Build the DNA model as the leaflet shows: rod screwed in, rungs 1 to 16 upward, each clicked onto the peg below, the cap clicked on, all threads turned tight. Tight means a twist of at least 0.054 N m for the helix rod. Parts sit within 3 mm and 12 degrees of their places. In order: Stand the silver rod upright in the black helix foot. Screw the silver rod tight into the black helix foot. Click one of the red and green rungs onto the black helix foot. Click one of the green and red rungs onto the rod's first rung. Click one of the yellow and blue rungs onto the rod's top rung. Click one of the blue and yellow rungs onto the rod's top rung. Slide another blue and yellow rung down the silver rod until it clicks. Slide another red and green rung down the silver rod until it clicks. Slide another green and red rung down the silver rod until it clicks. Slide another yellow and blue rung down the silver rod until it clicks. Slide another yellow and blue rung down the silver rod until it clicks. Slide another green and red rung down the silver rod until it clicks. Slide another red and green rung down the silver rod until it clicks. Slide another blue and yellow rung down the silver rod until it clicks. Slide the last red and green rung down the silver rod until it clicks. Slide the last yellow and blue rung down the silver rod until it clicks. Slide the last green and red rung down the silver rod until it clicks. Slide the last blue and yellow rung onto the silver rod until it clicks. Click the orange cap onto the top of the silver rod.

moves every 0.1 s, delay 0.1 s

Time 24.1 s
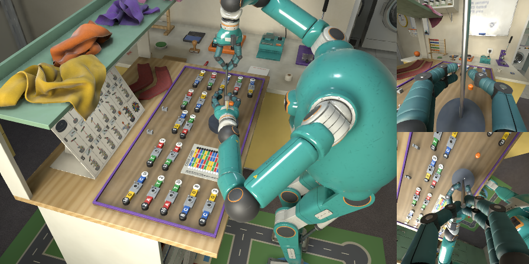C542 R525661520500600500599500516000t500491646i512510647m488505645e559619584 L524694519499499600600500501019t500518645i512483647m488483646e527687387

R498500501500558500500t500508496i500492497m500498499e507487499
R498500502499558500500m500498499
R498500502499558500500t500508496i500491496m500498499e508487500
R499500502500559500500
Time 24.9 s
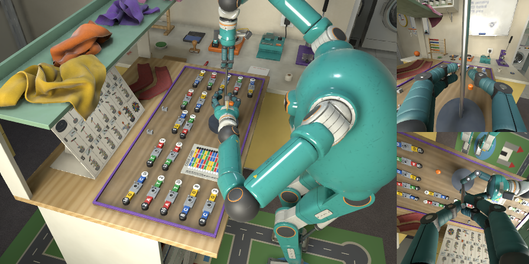C542 R523661522500600500496500400000t500492645i512510647m488503644e566608583 L524694519499500600600500500019t500518645i512483647m488483646e527687387

R501500501499558500500e510486498
R501500501500558500500
R501500500500558500500e510485494
R502500500500558500500
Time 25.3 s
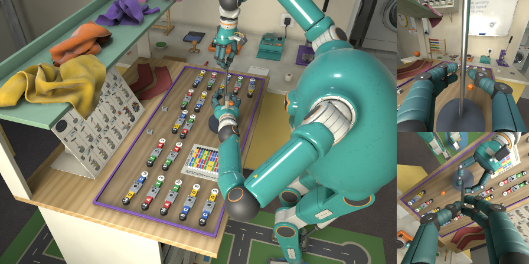C542 R524661523500600500427500431000t500491645i512510647m488503644e570602582 L524693519499499600600500501019t500518645i512483647m488483646e527687387

R502500500500559500500e510485493
R501500499500558500500
R501500498500558500500e511484490
R501500498500558500500
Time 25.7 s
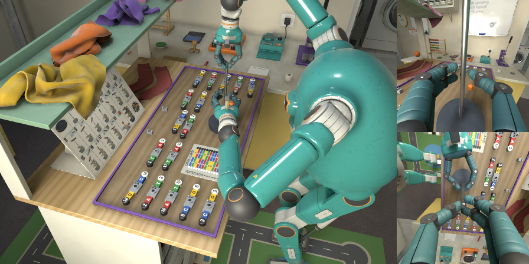C542 R525661523500600500403500523000t500491645i512510646m488503644e574596579 L524693519499499600600500501019t500518645i512483647m488483646e527687387

R501500498500557500500e506491493
R500500498500556500500e501498498
R500500498500555500500e499501500
R500500498500555500500t500508497i500493498e500500499
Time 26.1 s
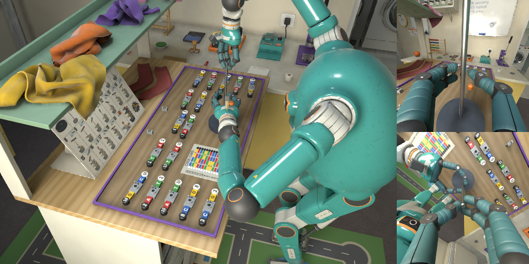C542 R526661522500600500455500589000t500491645i512510647m488503644e577592576 L524693519499499600600500501019t500518645i512483647m488483646e527687387

R499500499500539500500t500504499i500497499
R499500500500516500500t500499500i500500499m500501500
Rt500498500i500501500m500502500
R500501500500500500500t500497499i500503499m500504500
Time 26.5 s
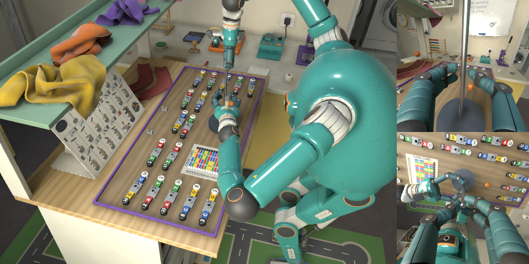C542 R526661521500600500509500600000t500491646i512511647m488503644e577591575 L524693519499499600600500501019t500518645i512483647m488483646e527687387

R500500500t500496499i500504500m500505500
R500500500t500495500i500505500m500507501
Ri500502500m500507501
Rm500506502
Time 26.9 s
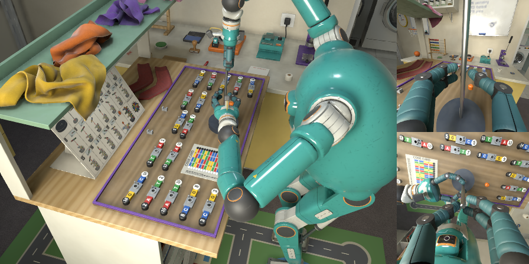C542 R526661521500600500510500600008t500486645i512515646m488508644e577591575 L524694519499499600600500501019t500518645i512483647m488483646e527687387

hold
hold
R500500501500476500500e486520515
R500500503500451500500m500501500
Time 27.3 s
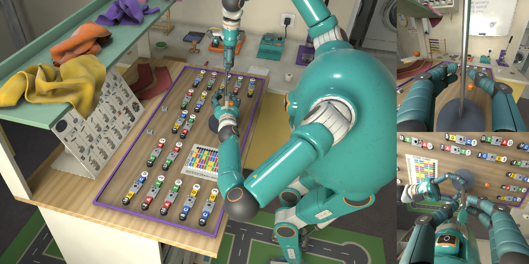C542 R526661521500600500509500600013t500484645i512515646m488514646e577591575 L524694519499499600600500501019t500518645i512483647m488483646e527687387

R498501505500443500500
R499500502500442500500
R499500501500442500500
R498500502500442501500e492514506
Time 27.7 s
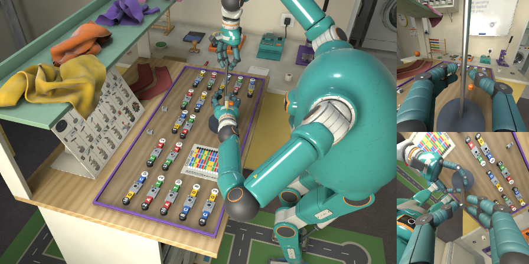C542 R526661522500600500444500583014t500484646i512515646m488514646e570602582 L524694519499500600600500501019t500518645i512483647m488483646e527687387

R497500502500442501500
R497500500500442500500e492513503
R497500499501442500500e493509500
R498500499501444500500
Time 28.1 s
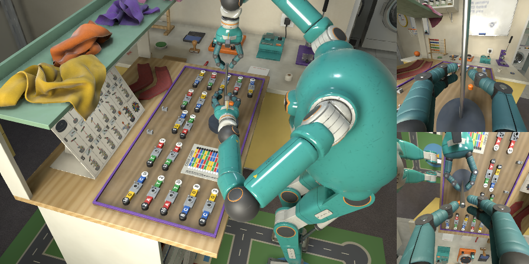C542 R525661523500600500400500498014t500484646i512515646m488515646e567608585 L524694519499500600600500501019t500518645i512483647m488483646e527687387

R498500499500443500500e493510501
R498501499500442500500
R498500498500442500500
R498501497500442500500e492511498
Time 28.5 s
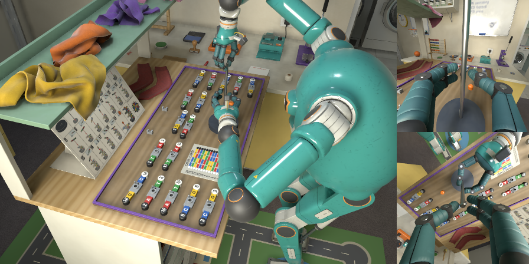C542 R524661522500600500437500422014t500484646i512515646m488515646e564613585 L524693519499499600600500501019t500518645i512483647m488483646e527688387

R499500497500443500500
R500500497500442501500
R501500498500442501500e493512499
R501500498501441500500
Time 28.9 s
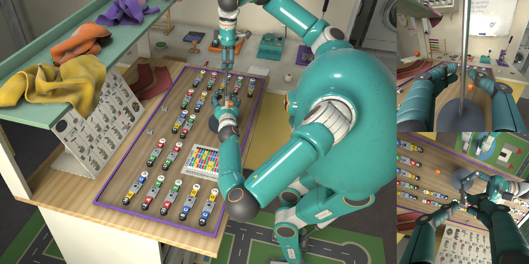C542 R523661521500600499520499402014t500484646i512515646m488515646e560619584 L524694519499499600600500501019t500518645i512483647m488483646e527687387

R502500497501442500500e496503496
R502500498500442500500e500499499
R503499499500442500500e500500500
R503501500500442500500e498504500
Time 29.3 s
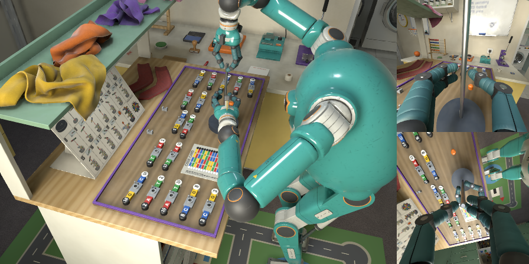C542 R524661520500600500589500454014t500484646i512515646m488515646e558621584 L524693519499499600600500501019t500518645i512483647m488483646e527687387

R502500499500441501500e500501501
R502500500500441501500t500503500i500497500m500497500e501499501
R503500501500443500500t500505500i500496500m500496500
R503501502500445500500t500505500i500496500m500496500e496510501
